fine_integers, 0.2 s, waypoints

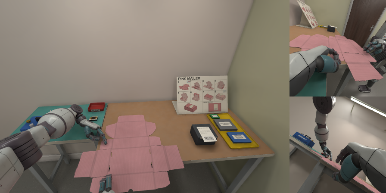R 446 229 9, 74 34 -57, 52 25 82, 40, tips 21 28 153, 30 88 155, 6 88 154. L 665 418 -4, -65 -26 -71, -34 94 -4, 0, tips 45 -96 117, 42 -137 149, 8 -50 80. Base. Head 9 32. Camera 191 14 686, 84 14 -53, 16 -99 0
44580,22932,900,12896,20402,10557,4008,2149,2758,15335,2961,8789,15458,600,8824,15444,66517,41822,-389,3879,-23396,2072,0,4457,-9582,11744,4225,-13672,14937,763,-4979,7992,0,0,0,1626,5631

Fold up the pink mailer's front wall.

44690,22958,904,12901,20407,10552,3734,2149,2958,15335,2961,8589,15458,600,8624,15444,66436,41782,-1000,4016,-23289,1685,0,4442,-9574,11744,3526,-13473,15033,717,-4980,7961,21,-15,2,1622,5632
